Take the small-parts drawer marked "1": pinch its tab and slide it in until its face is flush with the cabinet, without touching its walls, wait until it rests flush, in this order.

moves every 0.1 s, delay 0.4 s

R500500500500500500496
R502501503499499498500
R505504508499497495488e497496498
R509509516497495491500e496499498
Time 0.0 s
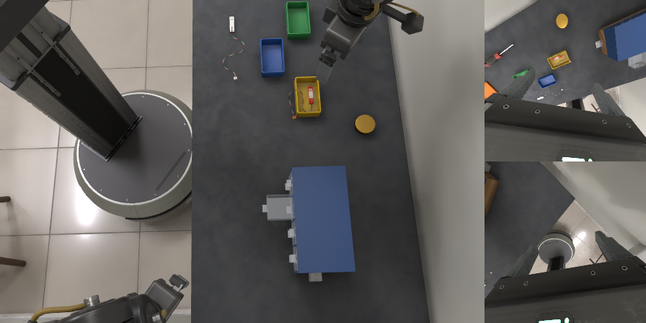C575 R460684231500600500444500417110e404600218 L539665346500600500443500418110e528585403

R513512524496492487491e494508498
R517515530495491483500e492516498
R519516532495490482492
R520516532495490482500
R520515532495490482491
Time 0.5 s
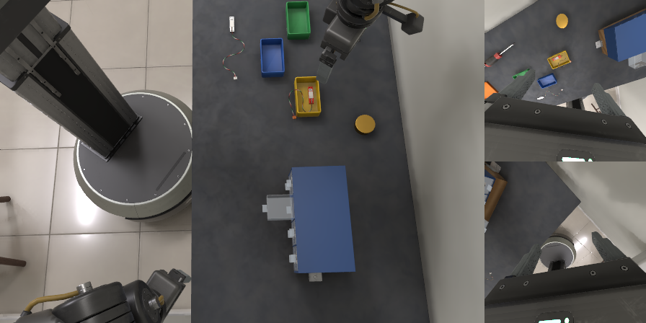C575 R463687236509600497448502415091e403599218 L539665346500600500443500418110e528585403

R521515531495490482500
R521515531495489481492e494529505
R522516532495489481500e493531505
R521516531495489481491
R522515530495490482500
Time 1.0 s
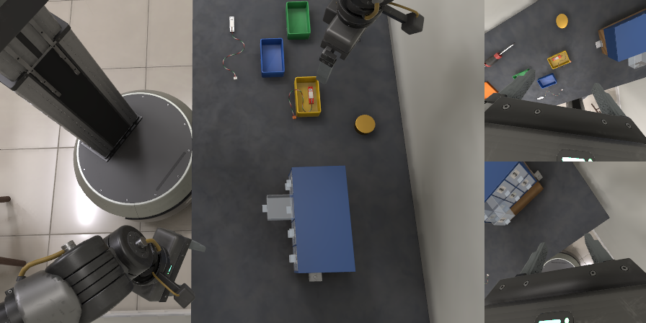C575 R472695251538592493465508407072e401609218 L539665346500600500443500418110e528585403

R523515528495490482500
R525516527495490481500e497535515
R526517525494490481500e502533518
R526515521494491482500
R524513515495492484500
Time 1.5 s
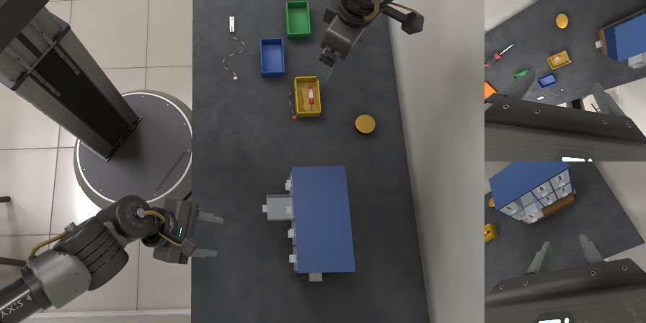C575 R483702267565576496484508402055e398625221 L539665346500600500443500418110e528585403

R520509509497493488500
R514506505498495492500
R508503502498497495500
hold
hold
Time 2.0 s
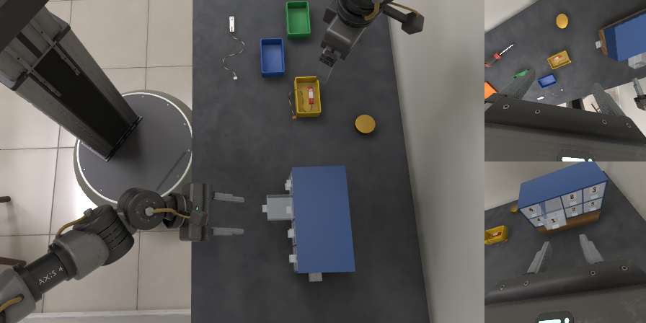C575 R495710277583555501501502400055e399640230 L539665346500600500443500418110e528585403

hold
hold
R510503504501501500478
R518506509501501500476
R520505509e517503513
R515502504500500500483
